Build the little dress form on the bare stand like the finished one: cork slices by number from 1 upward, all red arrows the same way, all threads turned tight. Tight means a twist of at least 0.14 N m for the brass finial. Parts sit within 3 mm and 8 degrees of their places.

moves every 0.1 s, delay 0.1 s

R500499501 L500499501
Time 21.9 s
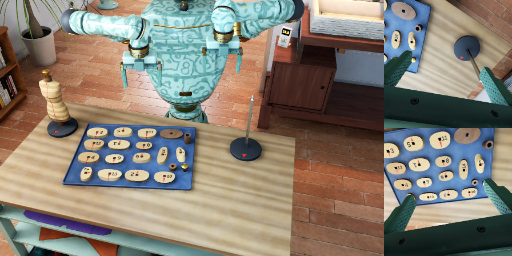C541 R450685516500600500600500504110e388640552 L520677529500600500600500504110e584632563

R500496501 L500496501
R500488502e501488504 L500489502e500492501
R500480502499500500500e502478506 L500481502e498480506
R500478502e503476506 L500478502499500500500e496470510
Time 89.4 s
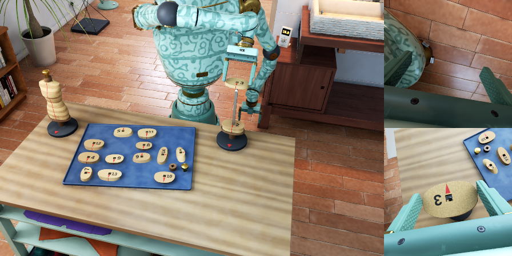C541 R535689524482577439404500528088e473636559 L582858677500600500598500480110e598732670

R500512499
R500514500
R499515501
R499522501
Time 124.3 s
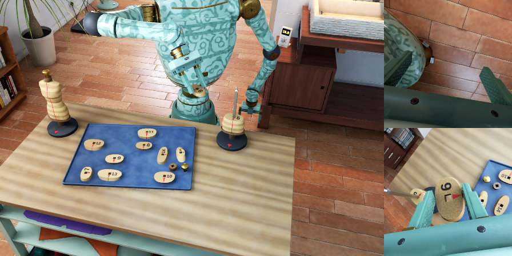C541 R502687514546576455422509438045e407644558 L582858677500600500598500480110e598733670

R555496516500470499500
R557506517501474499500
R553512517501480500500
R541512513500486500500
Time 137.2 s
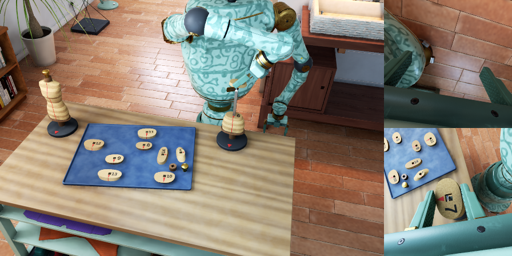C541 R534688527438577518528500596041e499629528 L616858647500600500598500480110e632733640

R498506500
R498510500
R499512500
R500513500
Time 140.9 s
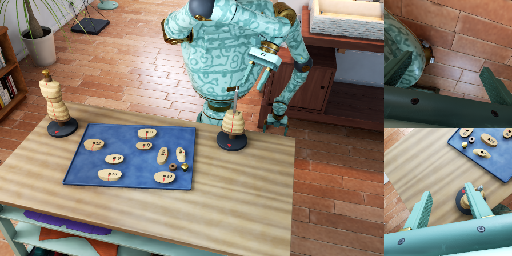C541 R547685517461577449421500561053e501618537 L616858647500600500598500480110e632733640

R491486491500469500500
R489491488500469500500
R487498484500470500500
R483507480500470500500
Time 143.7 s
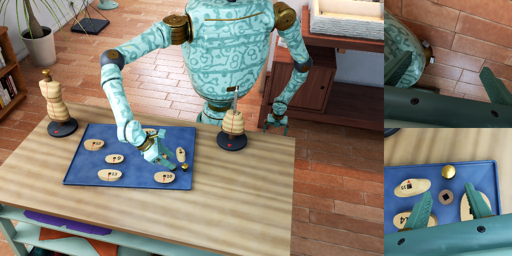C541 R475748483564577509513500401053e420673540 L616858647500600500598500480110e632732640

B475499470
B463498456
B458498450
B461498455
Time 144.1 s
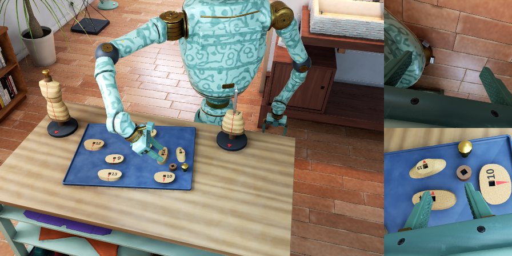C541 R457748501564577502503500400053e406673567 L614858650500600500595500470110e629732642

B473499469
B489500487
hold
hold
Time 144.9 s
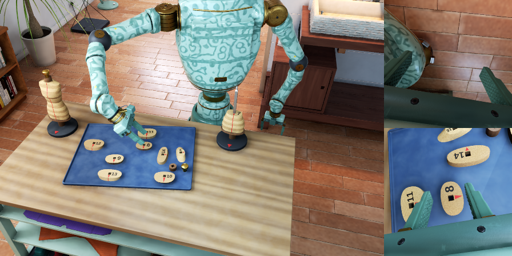C541 R445748515564577497495500400053e400673581 L613858652500600500593500463110e627732643

R502507499
R503514499
R503517499
R502516499
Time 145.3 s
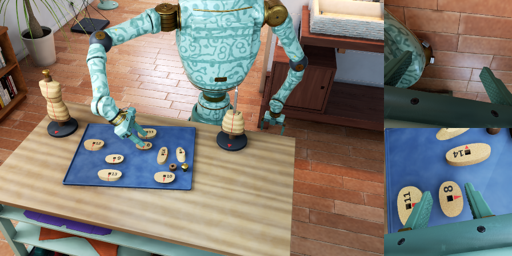C541 R446752515564577497496500400053e402675579 L613858652500600500593500463110e627732643

R501515500
R500512501
R500507501
R500502500
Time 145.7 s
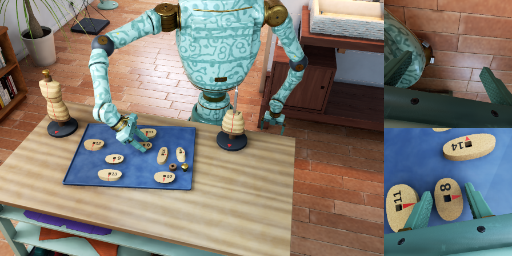C541 R446758515564577497496500400053e403678578 L613858652500600500593500463110e627732643

hold
R500499500500500500483
hold
hold
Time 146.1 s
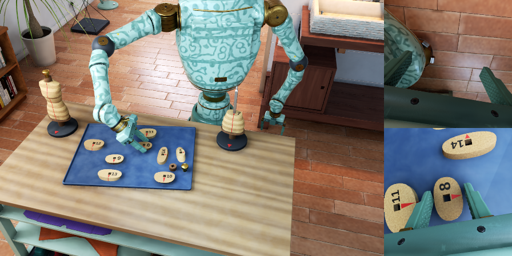C541 R446758515564577497496500400042e403678577 L613858652500600500593500463110e627732643

hold
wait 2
R500487500
R503473501
R515463506500501500500
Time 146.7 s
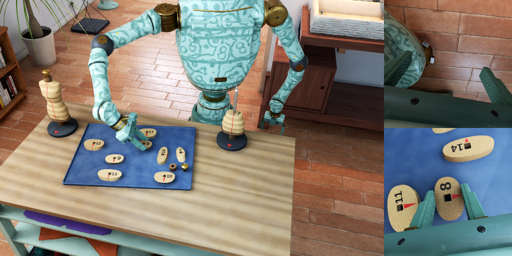C541 R446754515564577497495500400041e403677578 L613858652500600500593500463110e627732643

R529457510500502500500
R541456513501503500500
R548459515501503500500e496483505
R551461515500503499500e499484501
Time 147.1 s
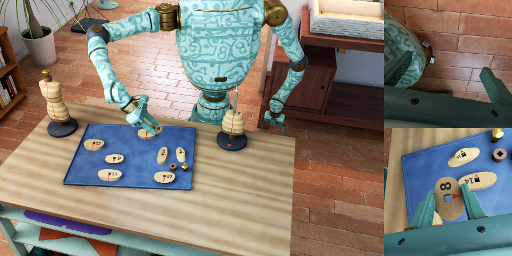C541 R461736519564577495491500400041e398669584 L613858652500600500593500463110e627732643

R551461515500503499500
R551461516501504500500
R551461516501504500500
R551461515500504499500
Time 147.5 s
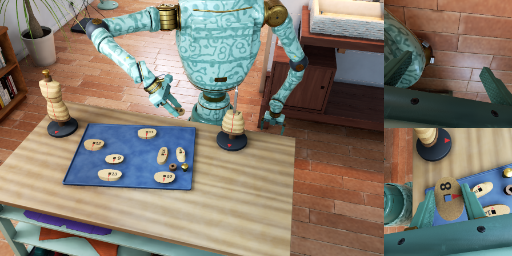C541 R483719525563577491486500401041e399662582 L613858652500600500593500463110e627733642

R552461515500504499500
R551462515501503500500e523475477
R551462515501503500500e527469477
R551462516500504499500
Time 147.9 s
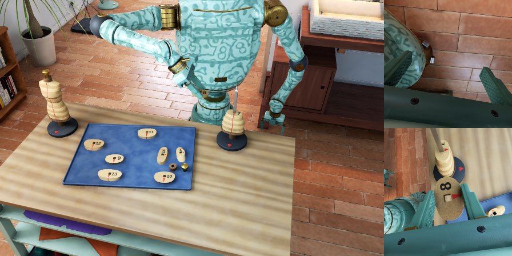C541 R509699532563577488480500402041e410649571 L613858652500600500593500463110e627732643

R552463516500504499500
R555470516500504500500
R557479516500504500500
R557492517500503499500
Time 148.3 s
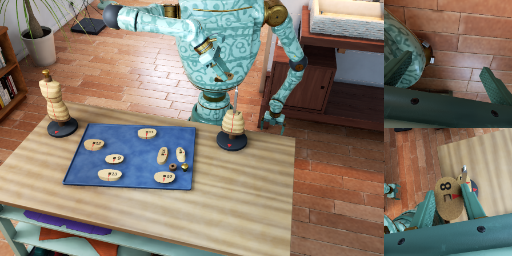C541 R531687539562577484475500403041e423639563 L613858652500600500593500463110e627732643

R553503516500503499500e552484484
R540507512e542491489
R527506507e528497493
R512504503
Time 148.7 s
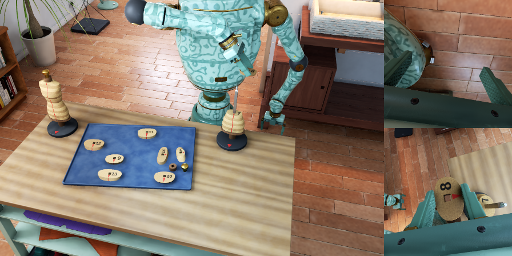C541 R552688545561577482472500404041e445632556 L613858652500600500593500463110e627732643

hold
R499500500
hold
hold
B504496500
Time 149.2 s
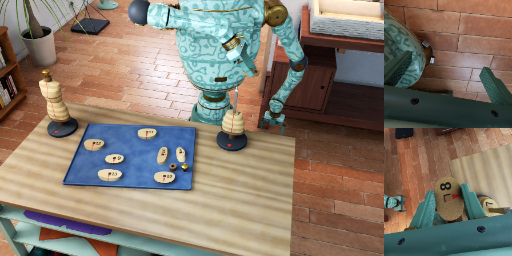C541 R553689545562577482472500404041e448632556 L613858652500600500593500463110e627732643

B511489500
B518482500
B523477500
R499500499 B526475500
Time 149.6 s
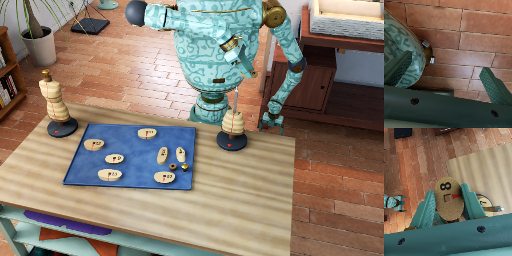C541 R550688541562577482472500404041e445632551 L609858647500600500593500463110e623732638

B526475501
B523478501
B518482500
B512488500
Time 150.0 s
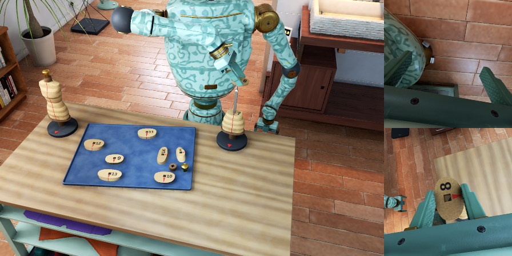C541 R540689528562577482472500404041e435632538 L600858635500600500593500463110e614732626

hold
hold
hold
hold
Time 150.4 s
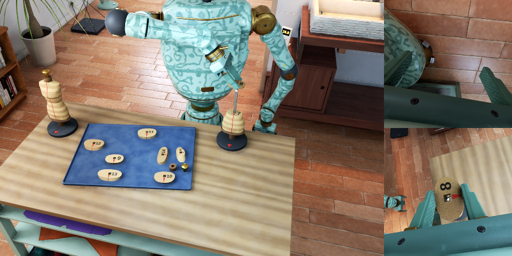C541 R537689525562577482472500404041e432632535 L597858632500600500593500463110e611732622

hold
R500502500
R501505502
R501509502
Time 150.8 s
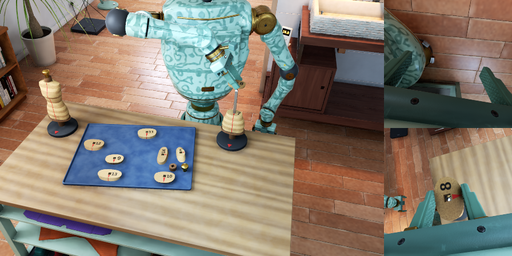C541 R538689525562577482472500404041e433632535 L597858632500600500593500463110e611732622

R500512500
R499513500
R499514500
R500520500
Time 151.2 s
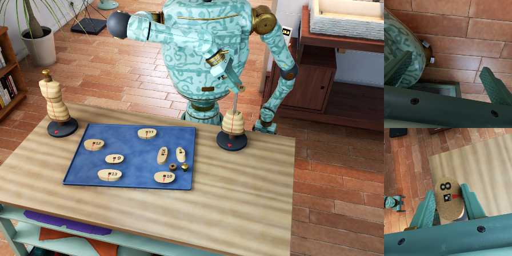C541 R538695525562577482472500404041e434635533 L597858632500600500593500463110e611732622

R500528500
R499536499
R499541499
R499538499e506524492
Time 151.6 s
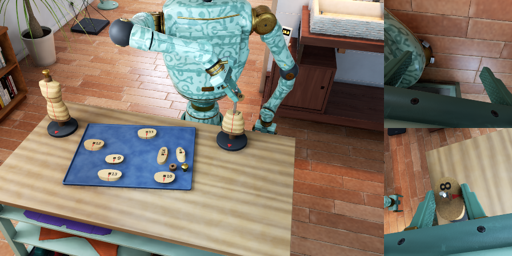C541 R538706525562577483473500404041e435641531 L597858632500600500593500463110e611732622

R500531499e504520494
R500521499e503515496
R499512500e501508498
R499506500e500504499
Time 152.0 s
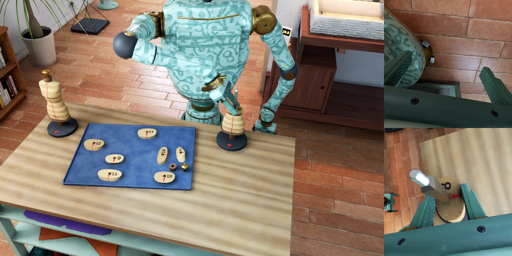C541 R538720525562577483473500404041e437651528 L597858632500600500593500463110e611732622

Re502501500
hold
hold
R500500499500500500513
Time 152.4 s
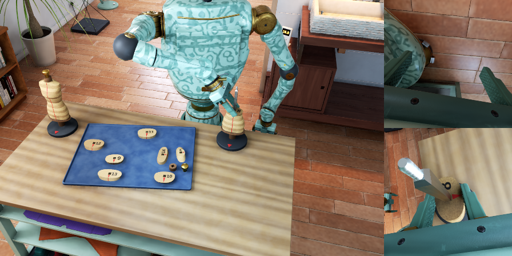C541 R538721526562577482472500404041e437651528 L597858632500600500593500463110e611732622

hold
R500500500
hold
R498498501
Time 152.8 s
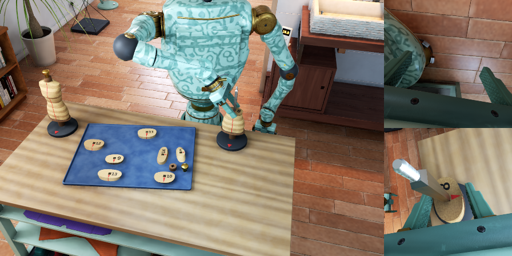C541 R538721525562577482472500404054e437652527 L597858632500600500593500463110e611732622

R491492503
R481486505
R466483505
R454485502500499500500e453484519
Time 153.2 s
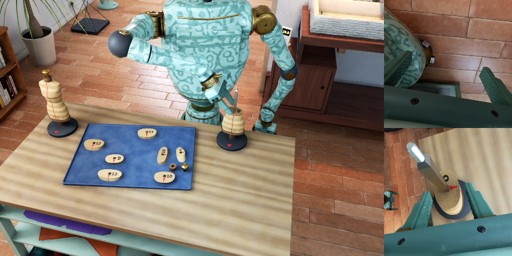C541 R529716527562577482472500404054e428648530 L597858632500600500593500463110e611732622

R447496494500497500500e447488524
R444508486500495500500e447497527
R442514482501495500500e449507529
R442515482501495500500e450519531
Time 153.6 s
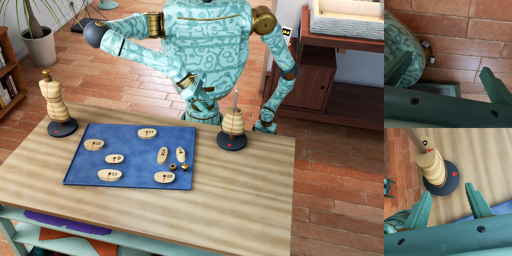C541 R508717523563576485477500403054e410645539 L597858632500600500593500463110e611733622

R442515483500495500500
R442516482500495501503
R442516481500495501500
R442515481500495500500
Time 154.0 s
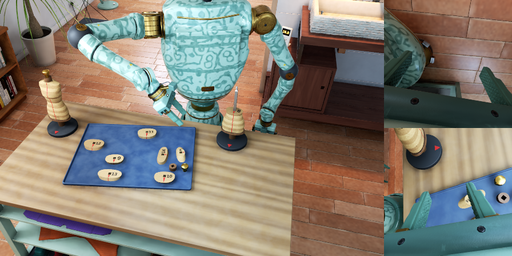C541 R479725514564576491485500401057e387657557 L597858632500600500593500463110e611732623

R442514482500495500500
R442515482500496501500
R443515481500496501500
R443516481500495500500e497505505
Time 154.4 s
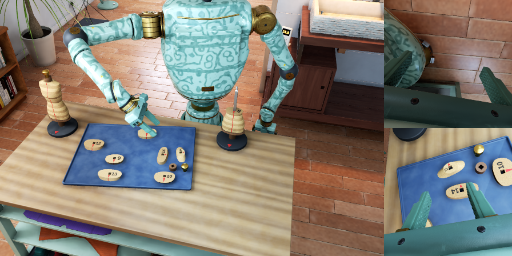C541 R456731507564576494491500400057e382663564 L597858632500600500593500463110e611732623

R443518481500495500500
R444520482499495501500
R450524484499496501500
R457527485500497501500
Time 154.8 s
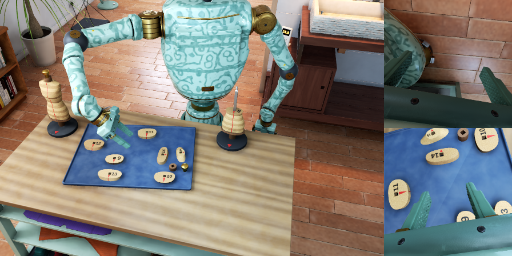C541 R432739500565576499498500400057e381666565 L597858632500600500593500463110e611732623

R469524489500498501500
R480517493
R490508497
hold
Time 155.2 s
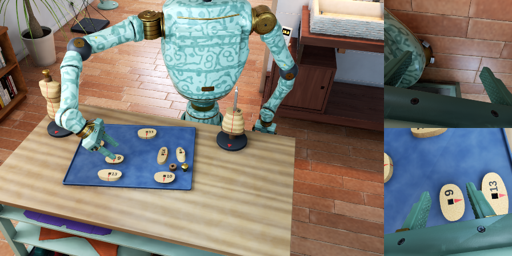C541 R419748496565576501501500400057e385671559 L597858632500600500593500463110e611732623

hold
R501507500
R500515500
R500517501
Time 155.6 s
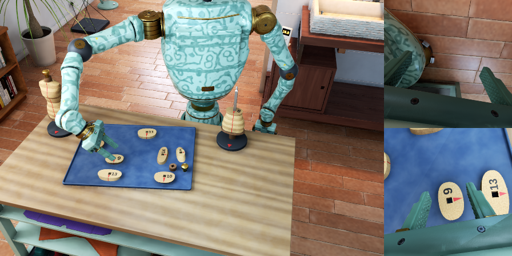C541 R419750496565576501501500400057e386672558 L597858632500600500593500463110e611732623

R500516501
R500514500
R500512500
R501506500
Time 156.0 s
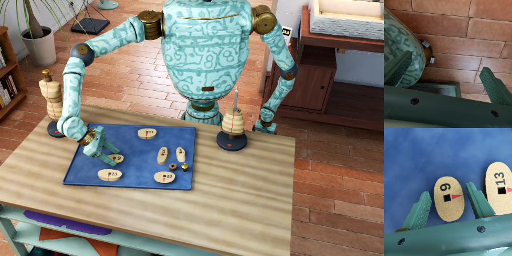C541 R419757496564576501501500400057e388675556 L597858632500600500593500463110e611732623

hold
R500500500
R500500500500500500483
hold
hold
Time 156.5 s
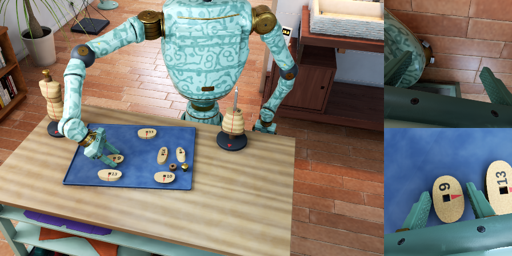C541 R419758496564576501501500400057e388676556 L597858632500600500593500463110e611732623

hold
hold
R500500501500500500495
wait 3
R501488500e497491502
R505475501500501500500e492482508
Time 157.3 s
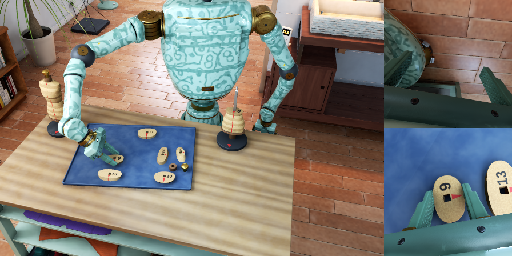C541 R419758496565576501501500400045e388676556 L597858632500600500593500463110e611732623

R521467506500503500500
R538464510501505500500
R549464512501506500500
R554465513500507500500
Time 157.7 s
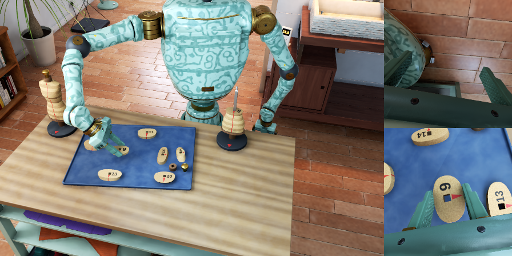C541 R428745498564577498496500400045e383668562 L597858632500600500593500463110e611732622

R555465513500507500500
R554465513501507499500
R554465513501507499500e504484494
R554466513500508499500e507483490
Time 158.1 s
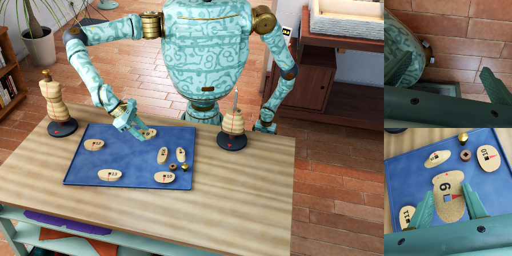C541 R455728504563577490484500401045e382661565 L597858632500600500593500463110e611732622

R554466513500508500500e510484485
R554466513501507500500
R554465513501508499500
R553466513500508499500
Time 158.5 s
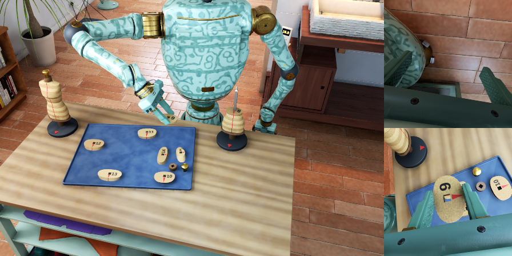C541 R477715508562577483474500403045e386654559 L597858632500600500593500463110e611733622

R553466513500508500500
R553466512501508500500
R551467511500507499500
R547470511500506499500e541470484
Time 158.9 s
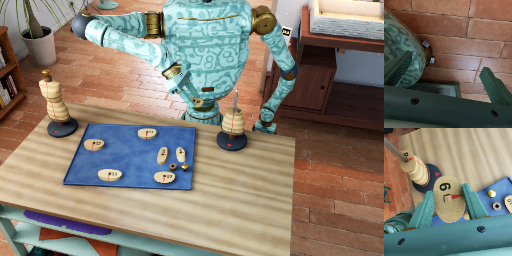C541 R501699514559577476463500407045e401641548 L597858632500600500593500463110e611733622

R535477509500505499500e533477490
R523485506500504499500e522485495
R511493503
hold
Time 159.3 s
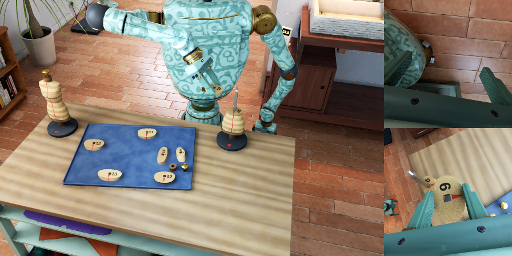C541 R517689517558577472456500410045e415630543 L597858632500600500593500463110e611732622

hold
hold
B500500501
B498501511
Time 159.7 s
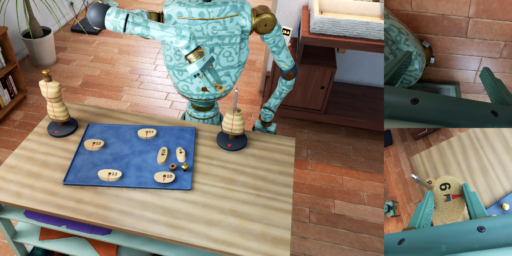C541 R518689518558576472456500410045e416630543 L597858632500600500593500463110e611732622

B495503529
B493504544
B493504549
R500499500 B494504544
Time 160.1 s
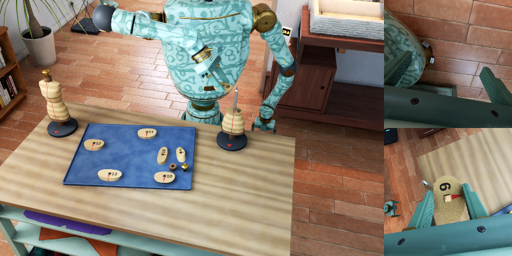C541 R527689521560576476463500407045e423630538 L597858641500600500596500471110e612732632

B495503529
B498501511
hold
hold
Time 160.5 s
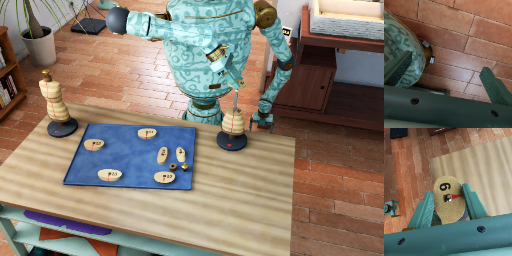C541 R538688525562576482472500404045e433630532 L596858651500600500598500480110e612732644

hold
hold
hold
hold
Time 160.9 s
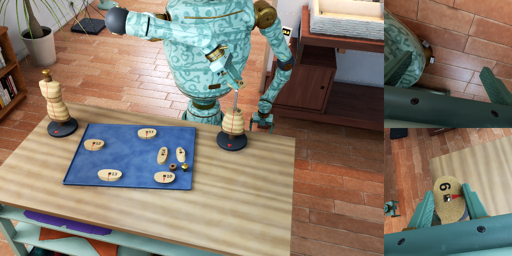C541 R537689525562576482472500404045e433630532 L596858651500600500598500479110e612732644

R501503501
R503506502
R502509502
R500511501
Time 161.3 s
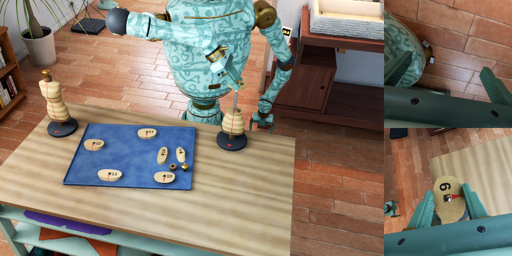C541 R538690525562576482472500404045e434630532 L596858651500600500598500479110e612732644

R500512500
R500513500
R500517500
R500523500
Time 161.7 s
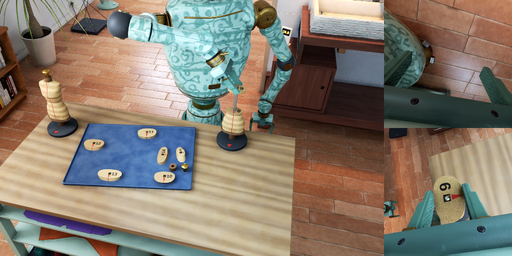C541 R538695525562576482472500404045e435633530 L596858651500600500598500479110e612732644

R500532500
R500537500e508521490
R500534500e506520491
R500527501e505518493
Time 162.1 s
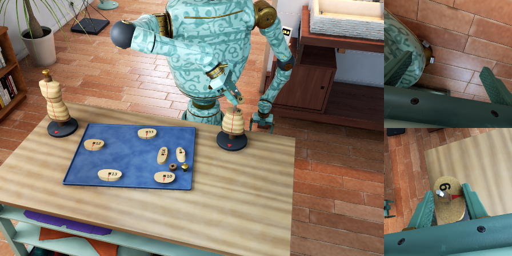C541 R538709525562576482472500404045e437641526 L596858651500600500598500479110e612732644

R500519501
R500512500
hold
R499501500
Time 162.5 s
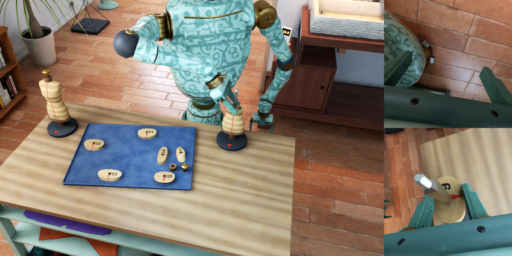C541 R538718525562576482472500404045e439647524 L596858651500600500598500479110e612732644

hold
hold
R500500500500500501513
hold
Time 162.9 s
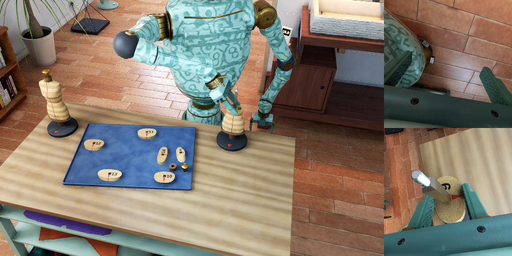C541 R538718525562576482472500404045e438647524 L596858651500600500598500479110e612732644

hold
hold
R494496502
R485488505
